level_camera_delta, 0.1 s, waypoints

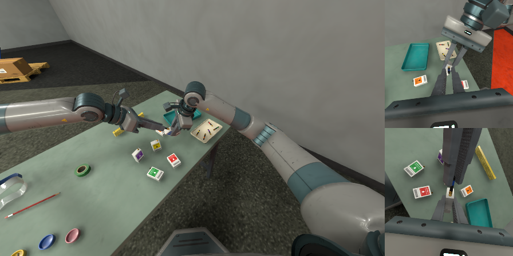R -98 469 439, -41 90 16, -24 -27 93, 21. L -143 410 409, 64 68 36, 59 -13 -80, 16. Camera 612, 0 71 70, 100 0 0

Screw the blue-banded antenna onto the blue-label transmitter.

R500500500500500500480 L500500500463460479500
